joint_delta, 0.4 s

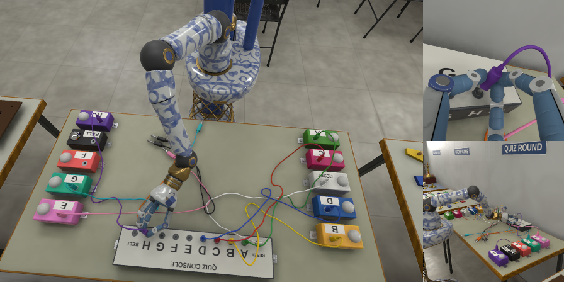R joints 31 70 33 92 13 -61 55, 763 -165 90, 88 -41 -22, -42 -91 0, 9, tips 0 -17 145, 9 8 142, -4 8 141. Torso joints 527. Base. Camera 857 23 844, -49 -1 -87, -7 100 3

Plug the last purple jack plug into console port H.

R501449504489644651412491t500524486i480484484m510484490 B500500500
